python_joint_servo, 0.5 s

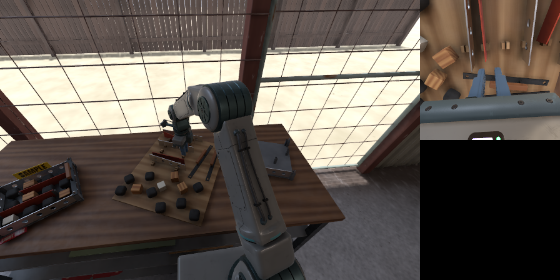R joints -14 39 8 89 -6 53 -43, 594 184 963, 0 0 -100, 92 -40 0, 16. Torso joints 548. Base. Camera 6 139 1565, 73 -10 -68, -13 -99 0
arm.servo_j([-0.236, 0.676, 0.141, 1.561, -0.113, 0.918, -0.748])
arm.gripper.move(0.016)
torso.move(0.548)
base.move(0.000, 0.000, 0.000)

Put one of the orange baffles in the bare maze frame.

arm.servo_j([-0.338, 0.786, 0.142, 1.378, -0.120, 0.981, -0.648])
